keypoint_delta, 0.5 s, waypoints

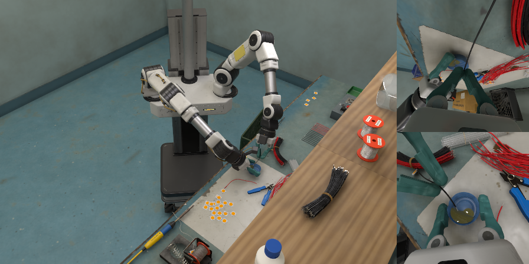R 232 1087 976, 72 68 10, 18 -5 -98, 55. L 262 1046 1009, -21 87 -44, 83 -7 -55, 0. Camera 1108, 0 67 74, 100 1 0

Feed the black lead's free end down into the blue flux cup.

R500500501501500494500500503 L489518495517500495507501496
